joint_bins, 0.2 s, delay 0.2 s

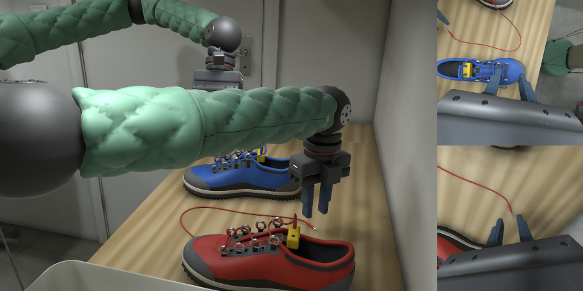R joints 92 10 -101 64 97 -81 -69, 948 70 52, -1 0 -100, 85 53 -1, 28. L joints 109 57 -109 111 -63 66 -51, 718 221 173, -6 -42 -91, -99 14 0, 36. Torso joints 555. Base. Camera 862 -610 467, -15 91 -38, 99 15 -1

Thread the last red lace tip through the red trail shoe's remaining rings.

128 129 128 129 128 128 128 65 128 127 128 128 128 128 129 84 128 128 128 128
